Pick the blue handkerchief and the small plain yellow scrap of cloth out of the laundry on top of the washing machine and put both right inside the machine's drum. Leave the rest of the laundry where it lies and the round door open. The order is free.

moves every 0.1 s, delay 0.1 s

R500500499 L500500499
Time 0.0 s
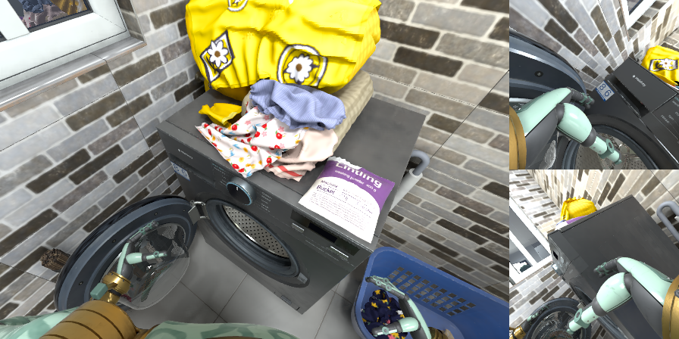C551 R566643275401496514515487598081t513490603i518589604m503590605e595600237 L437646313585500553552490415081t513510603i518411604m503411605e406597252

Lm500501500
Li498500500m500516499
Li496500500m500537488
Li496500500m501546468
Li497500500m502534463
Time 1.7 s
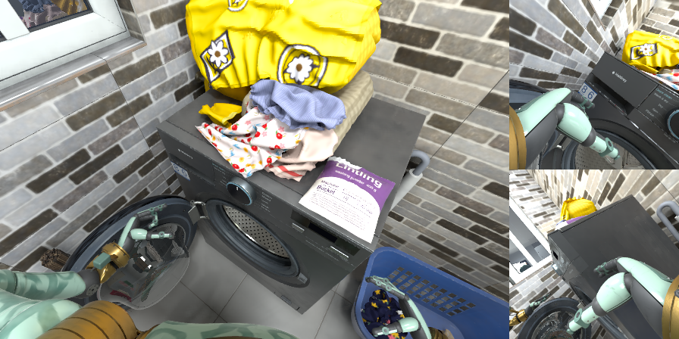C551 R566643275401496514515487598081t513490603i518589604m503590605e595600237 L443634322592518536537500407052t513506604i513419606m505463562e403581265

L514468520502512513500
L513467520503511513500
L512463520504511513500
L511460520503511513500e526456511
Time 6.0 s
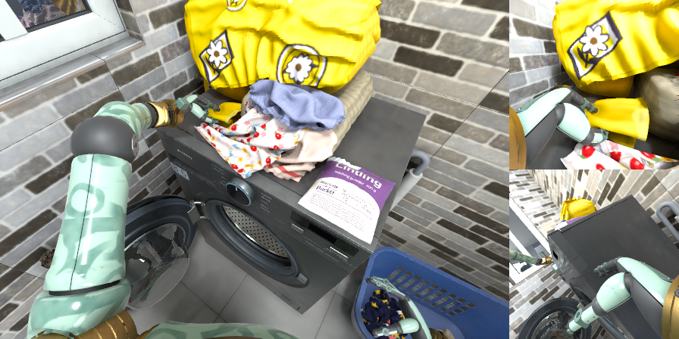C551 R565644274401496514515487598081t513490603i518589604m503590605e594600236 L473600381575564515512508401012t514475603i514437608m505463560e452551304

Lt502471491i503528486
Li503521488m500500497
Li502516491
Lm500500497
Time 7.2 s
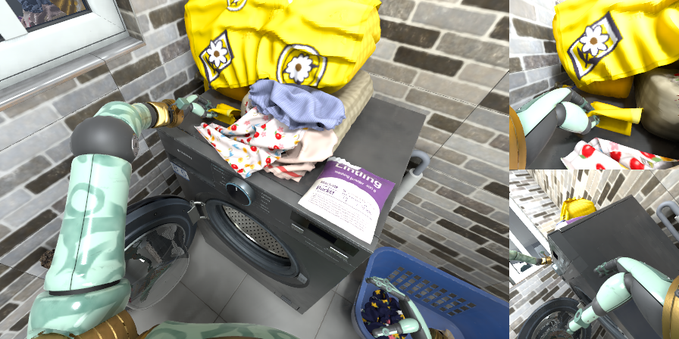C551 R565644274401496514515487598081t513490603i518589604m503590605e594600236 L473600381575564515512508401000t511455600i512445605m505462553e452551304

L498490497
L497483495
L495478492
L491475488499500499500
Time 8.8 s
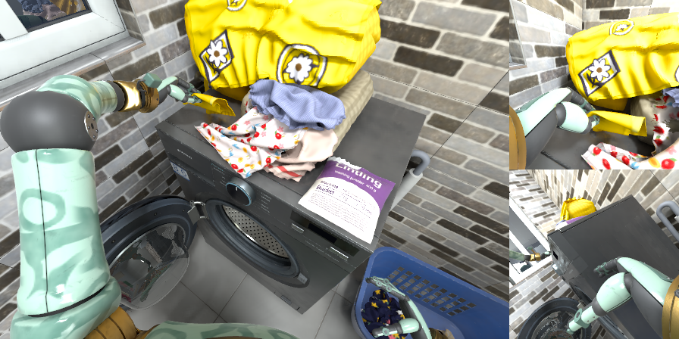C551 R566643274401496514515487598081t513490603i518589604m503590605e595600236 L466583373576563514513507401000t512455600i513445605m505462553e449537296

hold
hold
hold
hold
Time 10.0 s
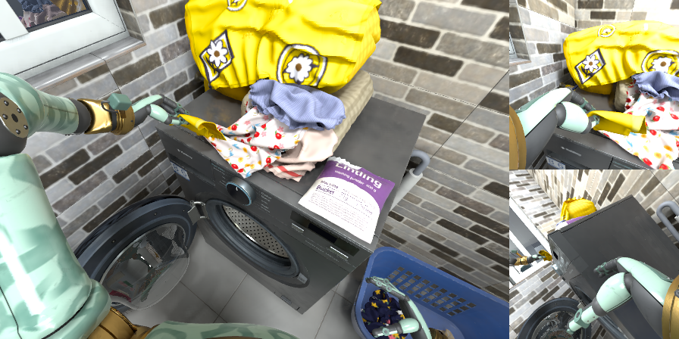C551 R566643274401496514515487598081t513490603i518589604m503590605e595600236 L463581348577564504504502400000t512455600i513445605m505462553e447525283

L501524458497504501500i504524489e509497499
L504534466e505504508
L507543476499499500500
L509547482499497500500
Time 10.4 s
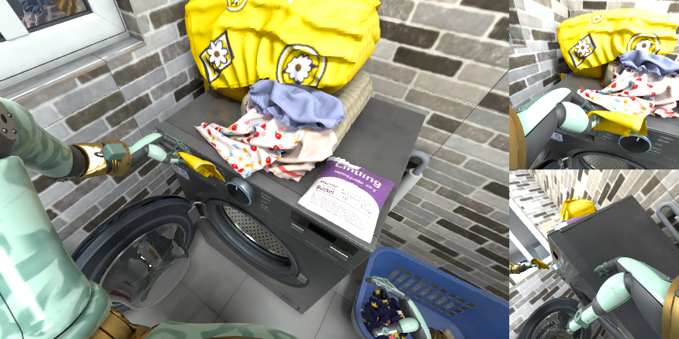C551 R565644275401496514515487598081t513490603i518589604m503590605e594600237 L464593331576565499500499400000t512455600i514445605m505462553e448523280

L512547484498496500500
L514545483497495499500
L515542483497494499500
L515537484497494499500
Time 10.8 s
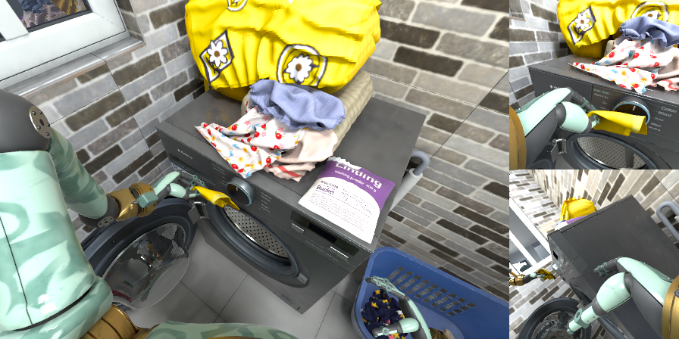C551 R566643275401496514515487598081t513490603i518589604m503590605e595600236 L471613324577563503508496400000t512455600i514445605m505462553e443532290

L512527487497495499500
L508516492498497499500
L503507496
L500502498500499500500
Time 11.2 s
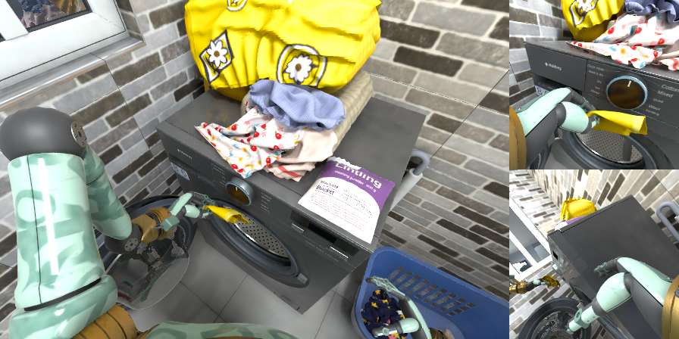C551 R566643275401496514515487598081t513490603i518589604m503590605e594600236 L476623320578562506514492401000t512455600i514445605m505462553e441543298

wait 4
L499500500
hold
L500500500
hold
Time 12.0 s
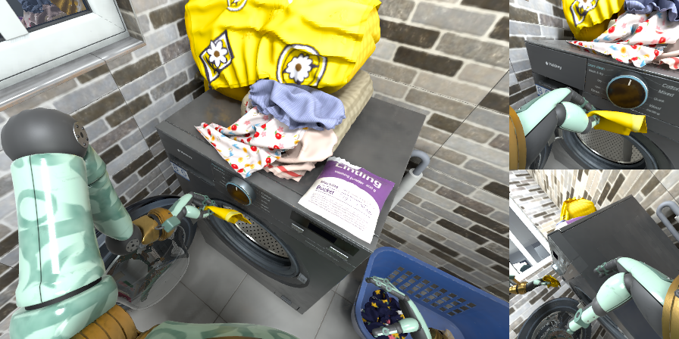C551 R566643275401496514515487598081t513490603i518589604m503590605e594600236 L475624320578562507515492401000t512455600i514445605m505462553e441544299

hold
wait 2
R499501500
R499503500e499504501 L499503499e497504499
R499507499e500508500 L499508499e497508499
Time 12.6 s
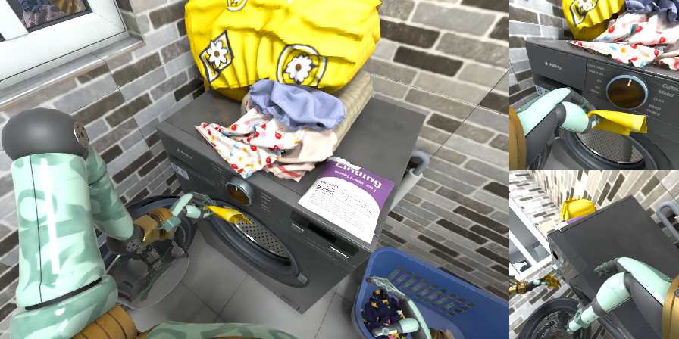C551 R566644275401496514515487598081t513490603i518589604m503590605e594600236 L476624320578562507515492401000t512455600i514445605m505462553e442544299

R500511499e500512500 L499511500e500512500
R500514499e500515501 L499514500e501515500
R499517500e500518501 L500518499e501518500
R499521500e499522501 L500521499e501522501
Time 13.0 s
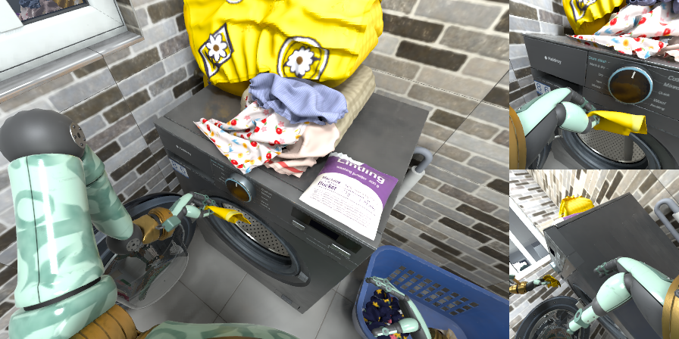C551 R566644275401496514515487598081t513490603i518589604m503590605e594601236 L475624320578562507515493401000t512455600i514445605m505462553e441544299

R500524499e496526502 L499524499e500525502
R499524499e496526502 L499525499e500525503
R499522500e497524501 L499523499e500523502
R500519500e500520500 L499519499e501519500
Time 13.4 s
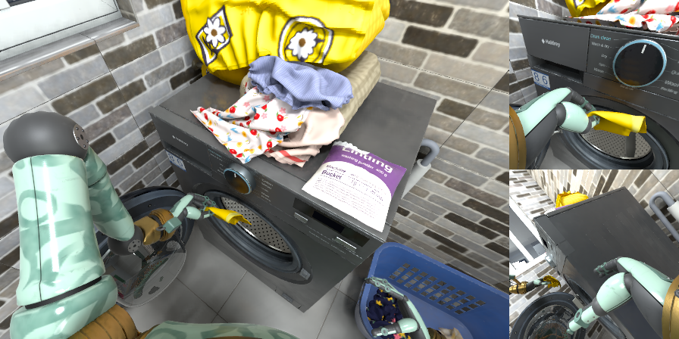C551 R565645275401496514515487598081t513490603i518589604m503590605e593602237 L476625320578562507515492401000t512455600i514445605m505462553e441546299

R500520499e500520501 L499519499e501520500
R499521499e499521501 L500521499e501521500
R499519500e501520500 L500520500e501520500
R500519500e501520500 L499520500e501520500
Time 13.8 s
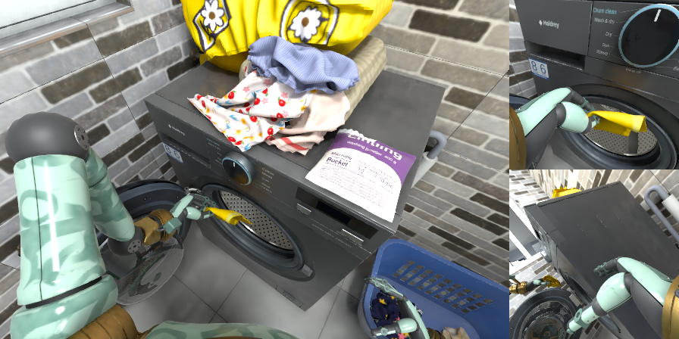C551 R566645275401496514515487598081t513490603i518589604m503590605e593602237 L476625320578562507515492401000t512455600i514445605m505462553e441546300

R500521499e499522501 L499521499e500521500
R499522499e498523501 L499522499e500522501
R499520499e499521500 L499520499e501521501
R499518499e500519500 L500519499e501519500
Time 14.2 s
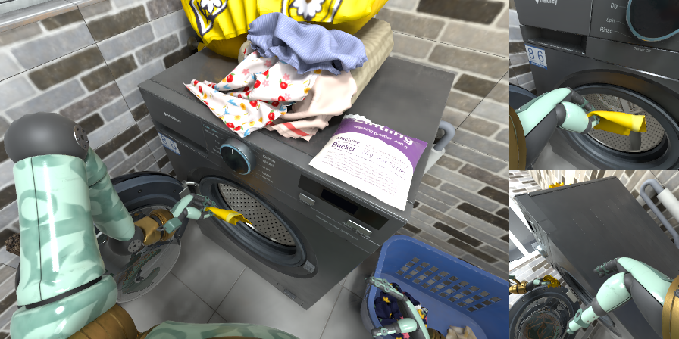C551 R566645275401496514515487598081t513490603i518589604m503590605e593602237 L475625320578562507515492401000t512455600i514445605m505462553e440546300

R499518500e500519501 L500519499e501519500
R500519500e500520501 L499519499e501519500
R500519499e500520500 L499519500e501519500
R499518499e500519500 L500518500e501519500
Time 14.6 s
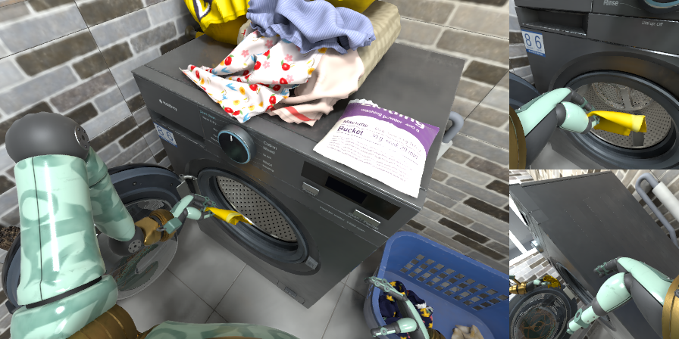C551 R566645275401496514515487598081t513490603i518589604m503590605e593602237 L476625320578562507515492401000t512455600i514445605m505462553e441546300

R499518500e500519501 L500518499e500519500
R500520500e499521501 L499520499e500521501
R500520499e499521501 L499520499e501521501
R499518499e500519501 L500519500e501519500
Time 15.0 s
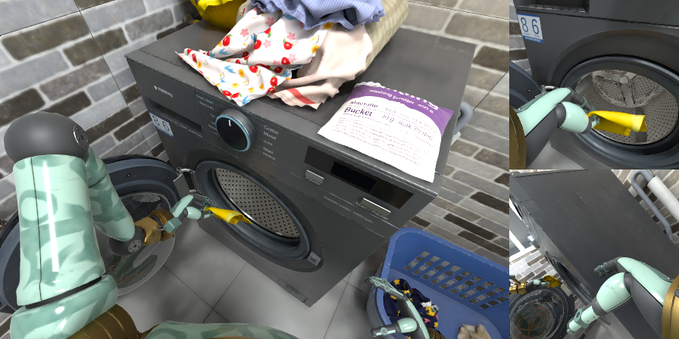C551 R566645275401496514515487598081t513490603i518589604m503590605e593602237 L476625320578562507515493401000t512455600i514445605m505462553e440546300

R499519500e500520501 L500519500e500520500
R500520500e499521500 L499520499e500521500
R500520500e499521500 L499520499e501521501
R499519499e500520500 L500519499e501520501
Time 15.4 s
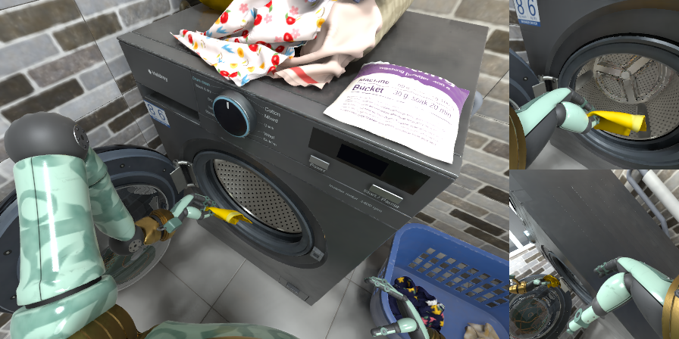C551 R566645275401496514515487598081t513490603i518589604m503590605e593602237 L476625320578562507515493401000t512455600i514445605m505462553e440546300

R499518499e500519501 L500519500e501519500
R500518500e500519501 L499519500e500520500
R500519500e500520500 L499519499e500519500
R499519499e500520500 L500519499e501520500
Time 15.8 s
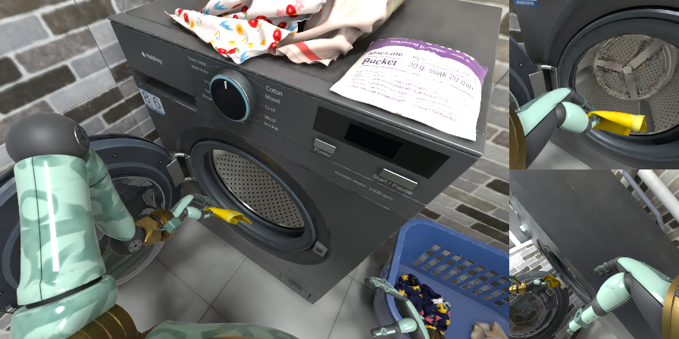C551 R566645275401496514515487598081t513490603i518589604m503590605e593602237 L476625320578562507515492401000t512455600i514445605m505462553e441546300

R499518499e501519500 L500518500e501519500
R500518500e500519500 L499518500e501519500
R500517500e501518501 L499517499e501518499
R499514500e504514500 L500514499e501515497
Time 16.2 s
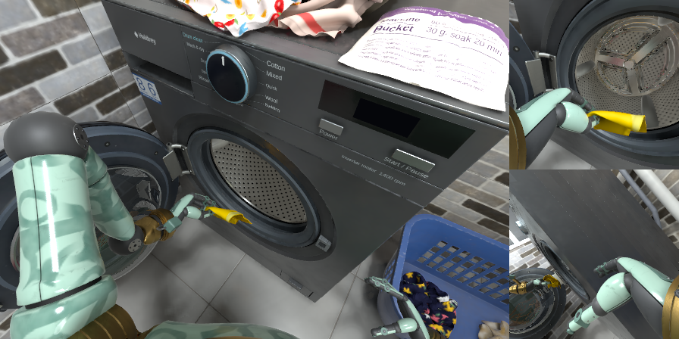C551 R566645275401496514515487598081t513490603i518589604m503590605e593602237 L476625320578562507515492401000t512455600i514445605m505462553e441546300

R499510500e504510499 L500510500e501511498
R500506499e501507500 L500506500e501507500
Le501504501
hold
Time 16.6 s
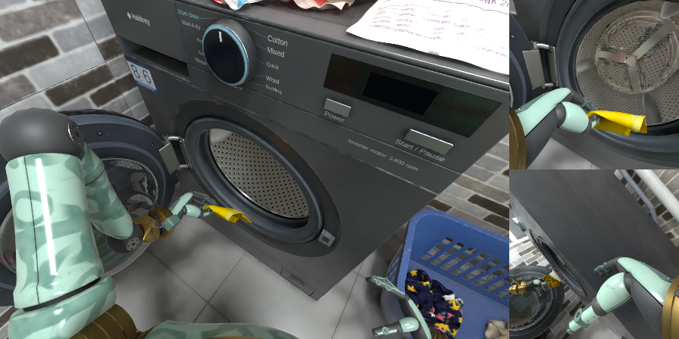C551 R566643275401496514515487598081t513490603i518589604m503590605e595600237 L476623320578562507515492401000t512455600i514445605m505462553e441544298

R499500500 L499501499
hold
hold
L505501505
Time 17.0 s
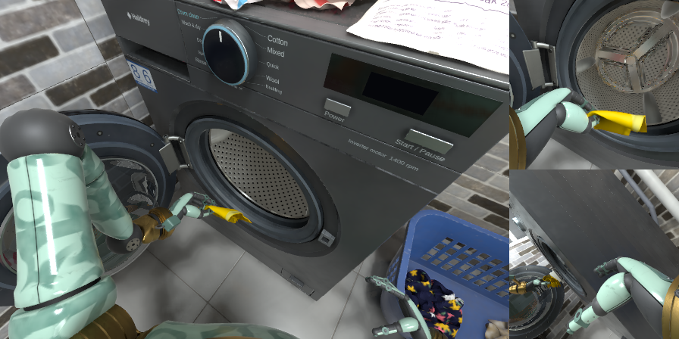C551 R566644275401496514515487598081t513490603i518589604m503590605e595600237 L476623320578562507515492401000t512455600i514445605m505462553e441544299

L512501512501500500500
L522503522502499501500
L530506531502497501500
L535509535502497501500
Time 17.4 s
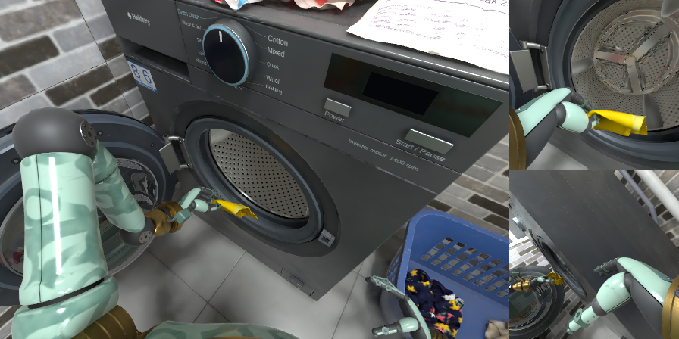C551 R566644275401496514515487598081t513490603i518589604m503590605e595600237 L481624326577563508515494401000t512455600i514445605m505462553e445545300

L537511536503497502500
L537515537503497502500
L536519536502497501500e534526508
L534523535502497501500e533531506
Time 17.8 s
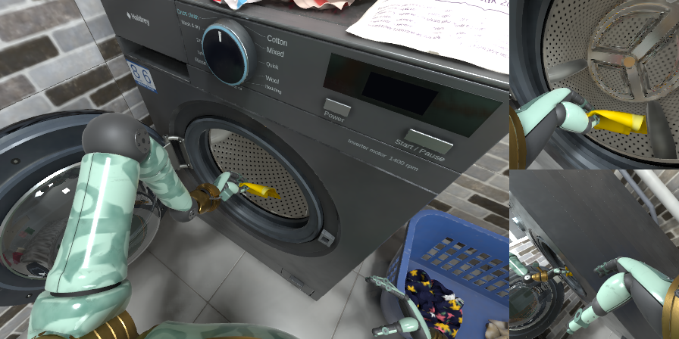C551 R565644275401496514515487598081t513490603i518589604m503590605e594600237 L497629342575565513519498402000t512455600i514445605m505462553e459551305

L533527533503497501500
L530531531
L527534528502498501500
L521531522502498501500
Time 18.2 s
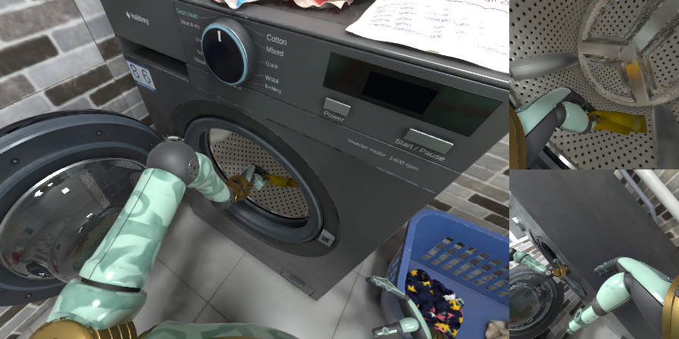C551 R565644275401496514515487598081t513490603i518589604m503590605e594600236 L511641357574565517522500403000t512455600i514445605m505462553e471566307

L515526516
L509520511501499500500
L506515507
L502508504501499500500
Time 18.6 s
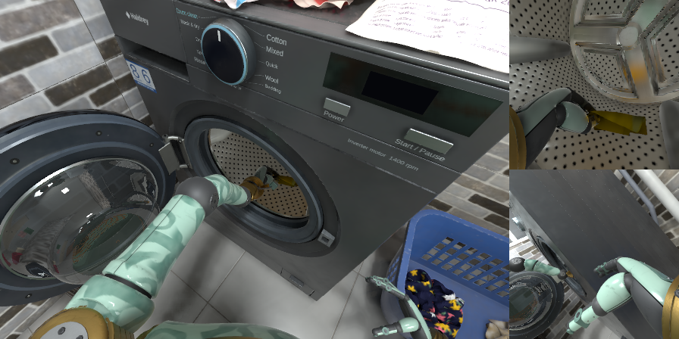C551 R565643275401496514515487598081t513490603i518589604m503590605e594600236 L519653365573565519524502403000t512455600i514445605m505462553e475584304

hold
hold
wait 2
Lt503486493i503524490
Lt502499499i502514495m500500502
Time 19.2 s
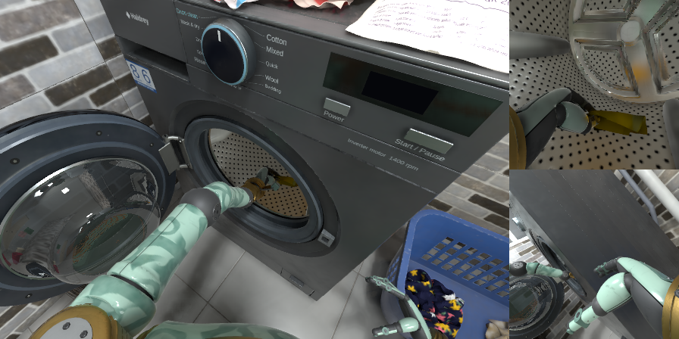C551 R565644275401496514515487598081t513490603i518589604m503590605e594600236 L520655367573565520525502403000t512455600i514445605m505462553e475589303

Lt500523505i499494500m500500505
Lt499541504i497480500m500502507
Lt500542502i498475500m500501507
Lt500525500i499484500m500500505
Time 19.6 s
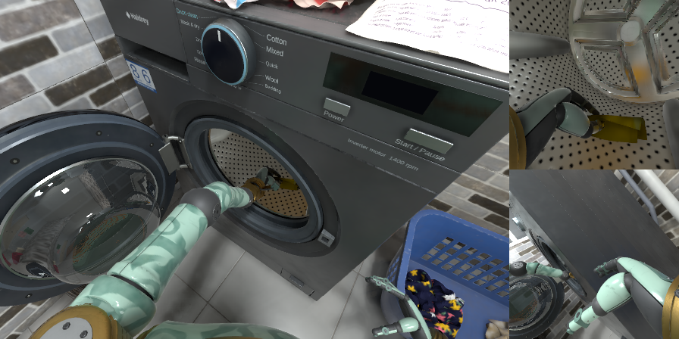C551 R565644275401496514515487598081t513490603i518589604m503590605e594600236 L520655367573565520525502403010t513474605i514439606m505463557e475589303

hold
Lt500502500
hold
L499499498
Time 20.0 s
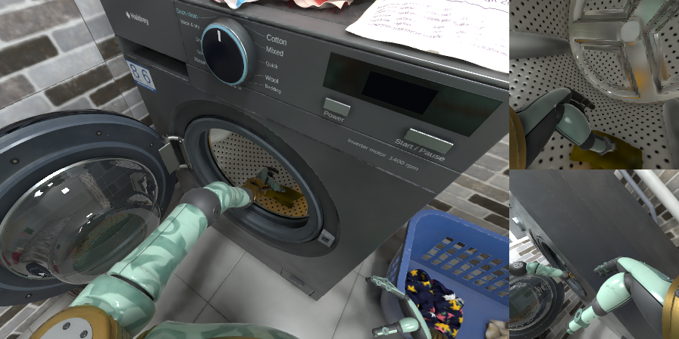C551 R565644275401496514515487598081t513490603i518589604m503590605e594600236 L520655367573565520525502403043t513498605i513423606m505463562e475589303

L499498498
L499498498
L498497498
L498497498
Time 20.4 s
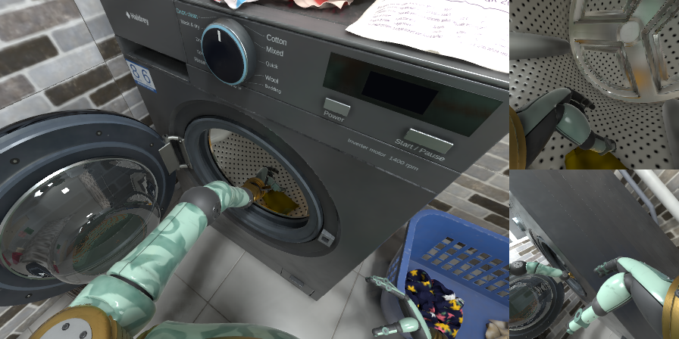C551 R565644275401496514515487598081t513490603i518589604m503590605e594600236 L520655366573565520525502403043t513498605i513423606m505463562e475588303

L498497498
L498496497
L497496496
L496495496
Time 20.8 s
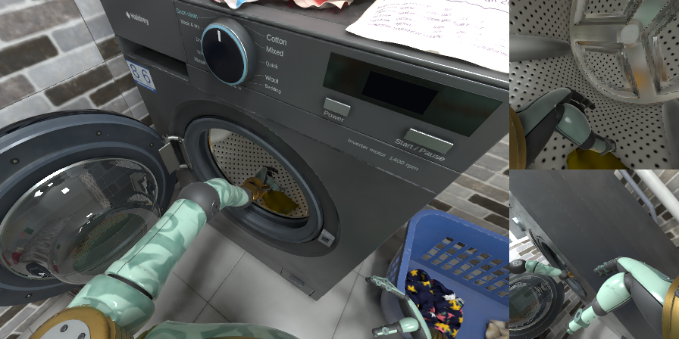C551 R565644275401496514515487598081t513490603i518589604m503590605e594600236 L519654366573565521525503403043t513498605i513423606m505463562e475585304

L495492495500501500500
L491486490
L486479485499501499500
L480473478499502499500
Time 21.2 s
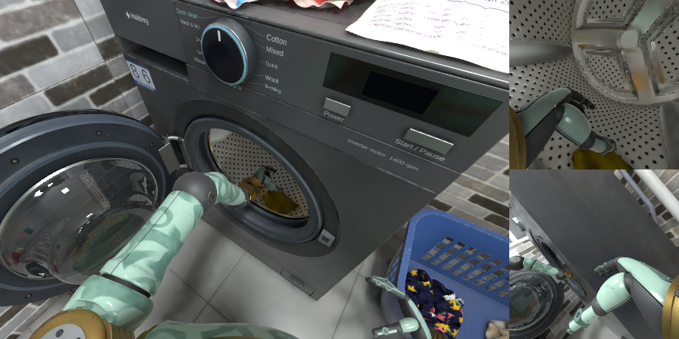C551 R565644275401496514515487598081t513490603i518589604m503590605e594600236 L516650363573565520524503403043t513498605i513423606m505463562e474578305

L475469472499503499500
L472470469e483461499
L471473468499503499500e483465496
L469477466e479470495
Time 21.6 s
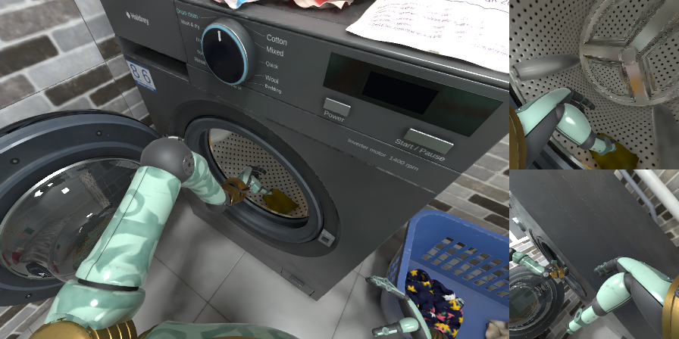C551 R565643275401496514515487598081t513490603i518589604m503590605e594600236 L506637352574565517522501402043t513498605i513423606m505463562e467560306

L468481464499503499500
L467485463
L467488463499502499500
L468492464499503499500
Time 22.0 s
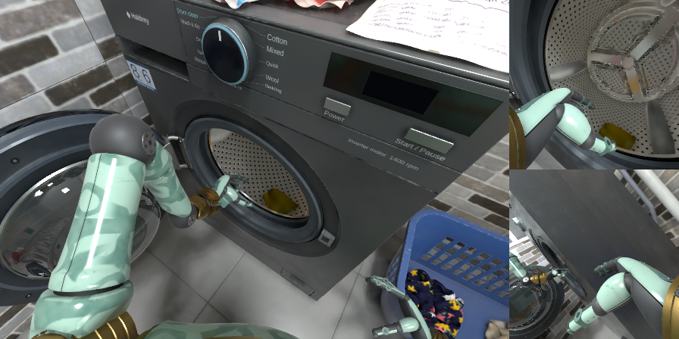C551 R565643275401496514515487598081t513490603i518589604m503590605e594600237 L493628336576564514518500402043t513498605i513423606m505463562e457549304

L470495467
L478498475
L486500485500501500500
L493501493
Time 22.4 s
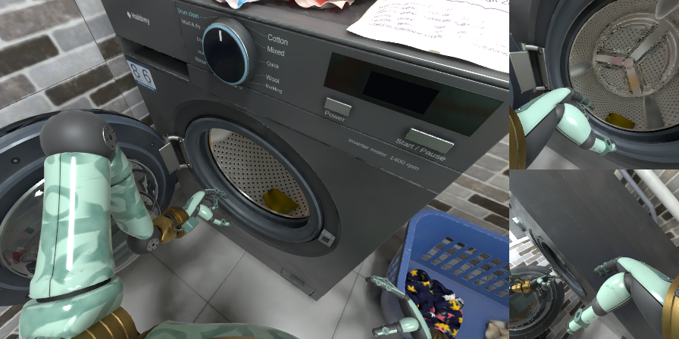C551 R566643275401496514515487598081t513490603i518589604m503590605e595600237 L481625322576563512516499401043t513498605i513423606m505463562e447547302

hold
L499500499
hold
hold
R500497500e499498501 L500498500e503498501
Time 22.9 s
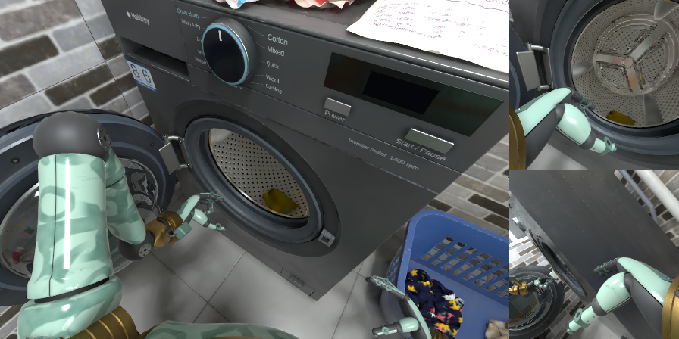C551 R566643275401496514515487598081t513490603i518589604m503590605e595600237 L479625320576563512515499401043t513498605i513423606m505463562e446547302

R500492500e499493501 L500492500e503493501
R499486499e499487500 L499487499e502487501
R499481499e500482500 L499482499e501482501
R499477500e501478500 L500478500e501477499
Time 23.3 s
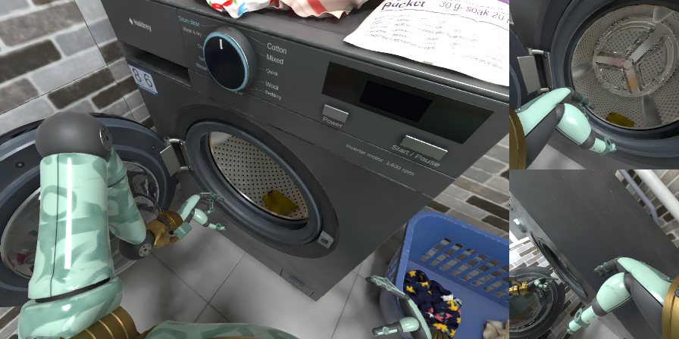C551 R566643275401496514515487598081t513490603i518589604m503590605e595600237 L479625320576563512515499401043t513498605i513423606m505463562e446547302

R499473500e504474499 L500473500e501473497
R500476499e502476500 L499476499e500476498
R500479499e500480501 L499480499e500480500
R499480500e499481501 L499481500e500481500
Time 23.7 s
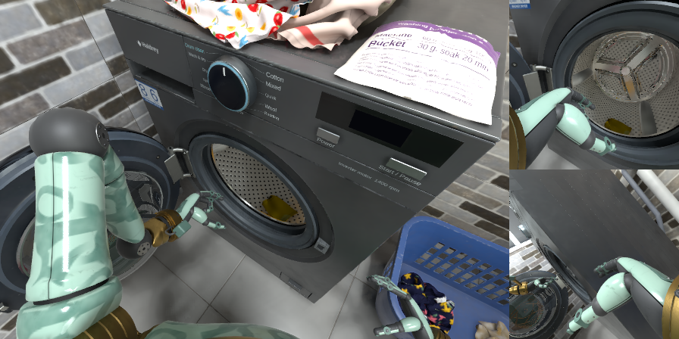C551 R566642275401496514515487598081t513490603i518589604m503590605e596598236 L479623320576564512516499401043t513498605i513423606m505463562e446545301

R499481500e499482501 L500481500e501482501
R499480500e499482500 L500481499e501481501
R500479500e500480500 L499480499e500480500
R500480499e499482501 L499481500e500481500
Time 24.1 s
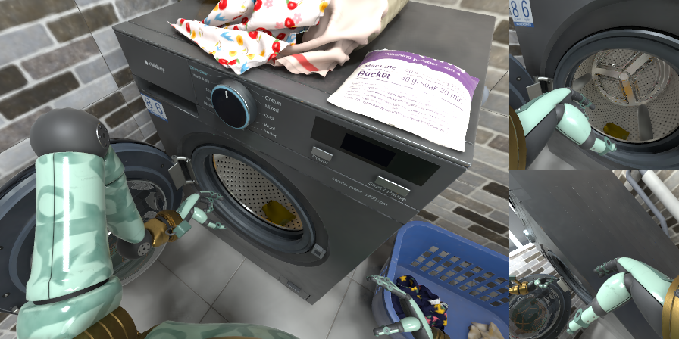C551 R565642275401496514515487598081t513490603i518589604m503590605e596598236 L479623320576563512515499401043t513498605i513423606m505463562e446546301

R499480499e499482501 L500481500e501481500
R499481500e499482501 L500481499e501481501
R500481500e499482501 L499481499e500481501
R499480499e499481500 L499480499e500480500
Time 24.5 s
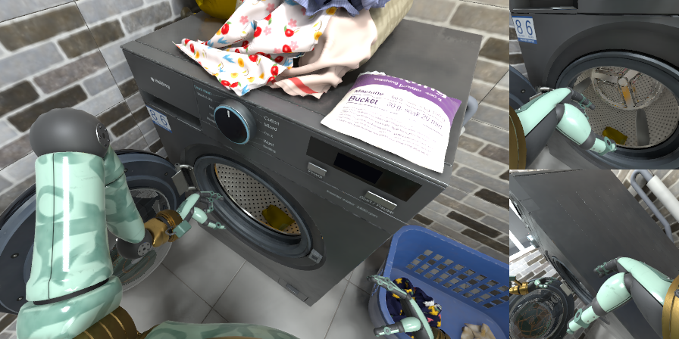C551 R566642275401496514515487598081t513490603i518589604m503590605e596598236 L479623320576563512515499401043t513498605i513423606m505463562e446546301

R499480499e499481501 L499480500e501480501
R499479499e499481501 L499480500e501480501
R499479500e499480501 L500479499e500479500
R500479500e499480501 L500479499e500480500
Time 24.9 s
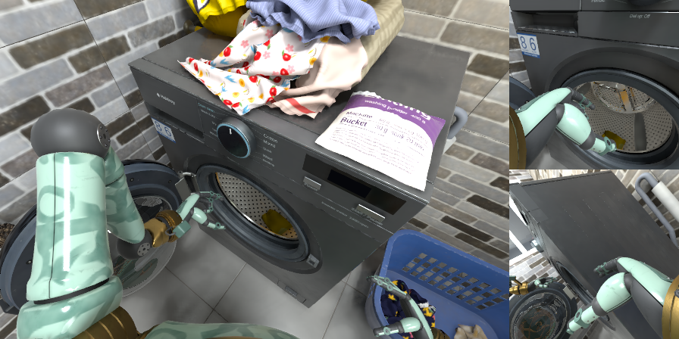C551 R565642275401496514515487598081t513490603i518589604m503590605e596598236 L479624320576564512515499401043t513498605i513423606m505463562e446546301

R500482499e497483501 L499483500e501483502
R499487499e495489502 L499488500e501489504
R499493500 L499493499
hold
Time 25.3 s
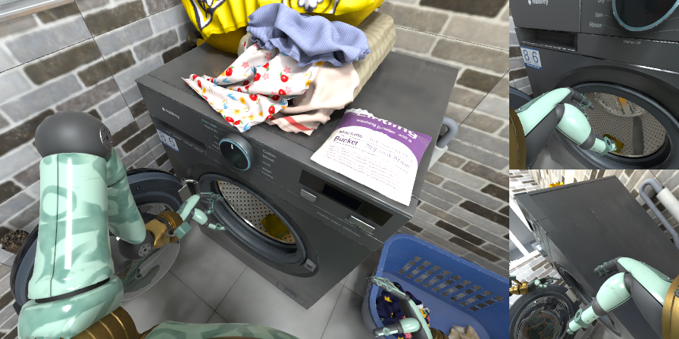C551 R566643275401496514515487598081t513490603i518589604m503590605e595599236 L479625320576564512515499401043t513498605i513423606m505463562e446547302

hold
hold
hold
L497497500501502500500t500504500i500496500
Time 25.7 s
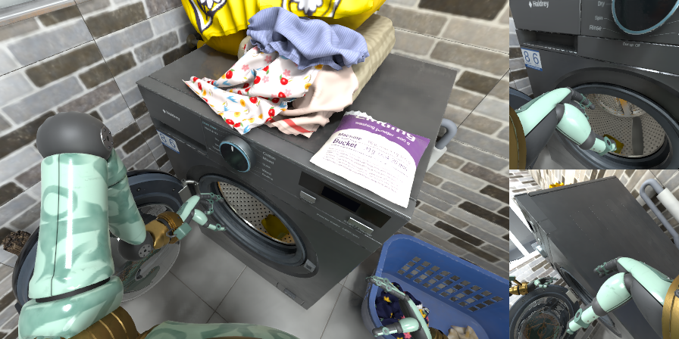C551 R566643275401496514515487598081t513490603i518589604m503590605e595600236 L479625320576563512515499401043t513498605i513423606m505463562e446547302

L494493500502505500500t500508500i500492500
L489486501504509500500
L485479502506513500500
L483471502507515500500
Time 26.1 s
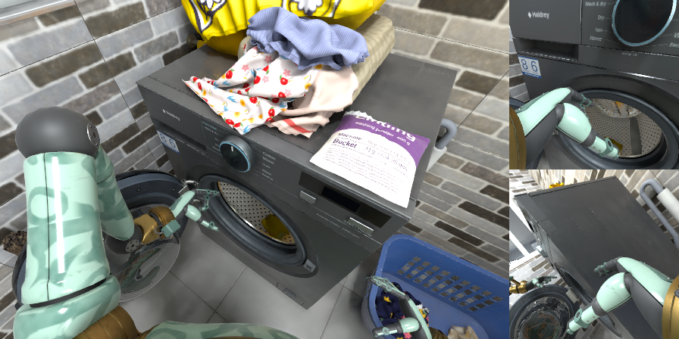C551 R566643275401496514515487598081t513490603i518589604m503590605e595600236 L476620321577563506505504400054t513506605i513415605m505463562e444544300

L483465503507515500500
L485458505506515500500
L487452506505514500500e510474479
L490450506503512500500
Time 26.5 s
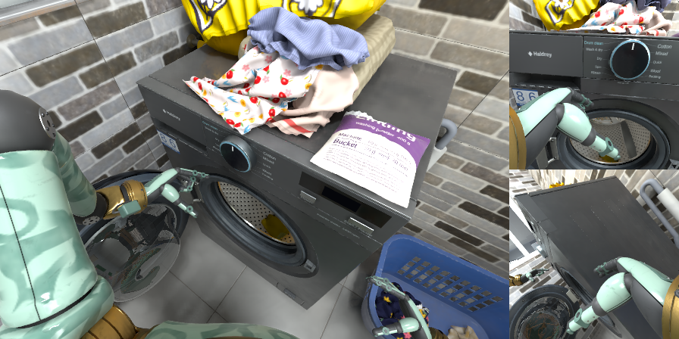C551 R566643275401496514515487598081t513490603i518589604m503590605e595600236 L470606322577563496485513402055t513506604i513415605m505463562e443533291

L494449507501510500500
L497448508500508500500
L500448509500506499500
L502448509499504500500e520492490
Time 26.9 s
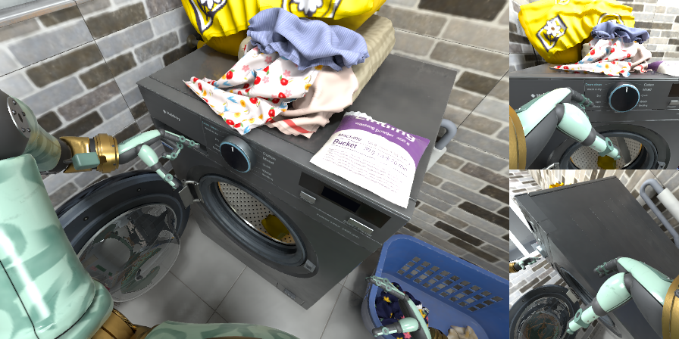C551 R566644275401496514515487598081t513490603i518589604m503590605e594600237 L466581326575565485469514406055t513506604i513415605m505463562e449524282

L504449509498502500500e521495493
L508450510497502500500
L511450511
L515452513500502499500
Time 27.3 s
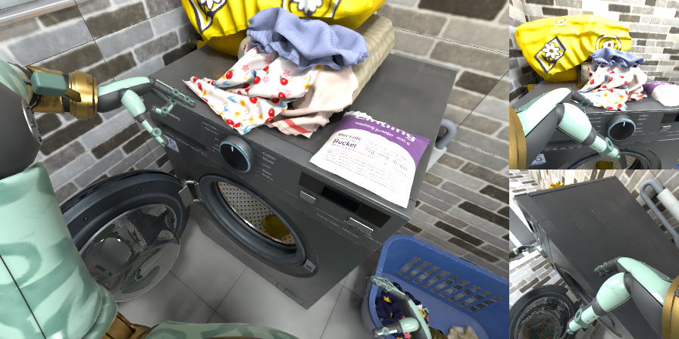C551 R566643275401496514515487598081t513490603i518589604m503590605e594600237 L468558330573566480465510407055t513506604i513415605m505463562e457520277

L520454515
L527459517502501498500
L533463518503502497500
L537469519505502496500
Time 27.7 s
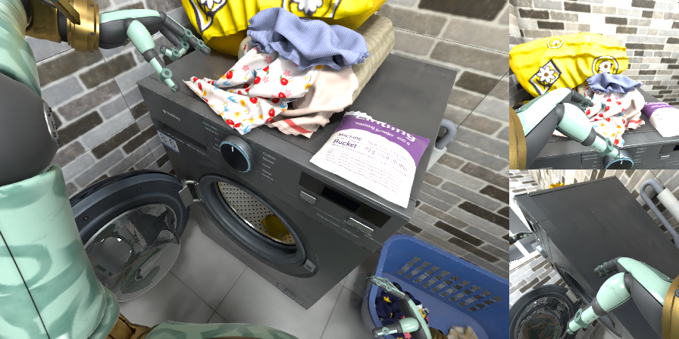C551 R566643275401496514515487598081t513490603i518589604m503590605e595600237 L478539337572566480464512408055t513506604i513415605m505463562e460520277

L540475520506501495500
L544480520507501495500
L546485520508501495500
L545491519509501495500
